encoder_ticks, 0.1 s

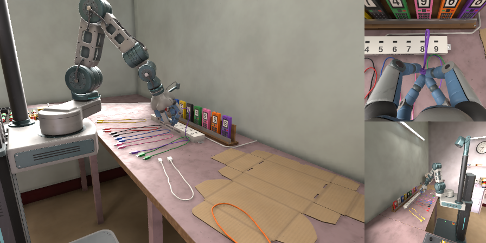R joints -44 84 9 139 -17 11 102, 505 -40 91, 44 -1 -90, -65 -70 -31, 15, tips 0 -25 157, 11 0 151, 0 9 151, -8 0 151. Torso joints 580. Base. Camera -41 -921 416, 54 79 -30, 83 -56 1
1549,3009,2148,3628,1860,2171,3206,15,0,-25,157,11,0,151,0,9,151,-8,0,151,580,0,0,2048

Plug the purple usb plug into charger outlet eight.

1523,3071,2215,3634,1780,2033,3149,0,0,6,137,-18,0,126,0,-21,125,21,0,125,577,0,0,2048
